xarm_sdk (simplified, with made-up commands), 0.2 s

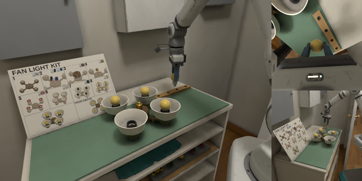R 446 -349 137, 0 0 -100, 50 -86 0, 43. Base. Camera 216 378 429, 49 -76 -43, -85 -52 -7
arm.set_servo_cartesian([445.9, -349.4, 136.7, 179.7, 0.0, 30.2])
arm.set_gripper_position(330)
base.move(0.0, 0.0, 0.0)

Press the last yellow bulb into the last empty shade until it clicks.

arm.set_servo_cartesian([454.5, -286.5, 146.7, 180.1, -0.3, 30.2])
arm.set_gripper_position(254)
